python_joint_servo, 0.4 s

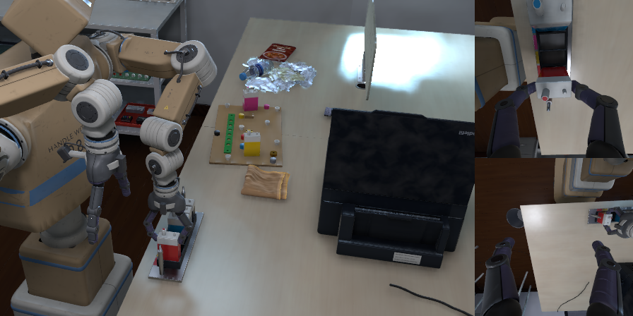R joints 153 36 -113 126 -74 48 86, 281 -248 385, 0 0 -100, 0 100 0, 126, tips 0 -74 146, 0 74 147. L joints 102 -12 -118 100 -59 5 26, 287 20 99, 0 0 -100, 100 9 0, 48, tips 0 32 146, 0 -32 146. Torso joints 504. Base. Camera 729 -1051 1094, -20 81 -55, 97 25 2
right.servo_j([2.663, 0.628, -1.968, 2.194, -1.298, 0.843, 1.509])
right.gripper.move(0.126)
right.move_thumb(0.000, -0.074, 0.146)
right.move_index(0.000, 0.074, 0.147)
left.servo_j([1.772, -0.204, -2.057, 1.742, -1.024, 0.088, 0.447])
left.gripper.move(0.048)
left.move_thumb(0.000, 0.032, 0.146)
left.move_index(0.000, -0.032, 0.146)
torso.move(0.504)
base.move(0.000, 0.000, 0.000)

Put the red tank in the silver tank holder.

left.servo_j([1.729, -0.212, -2.089, 1.715, -1.007, 0.056, 0.428])
left.gripper.move(0.033)
left.move_thumb(0.000, 0.012, 0.140)
left.move_index(0.000, -0.003, 0.136)
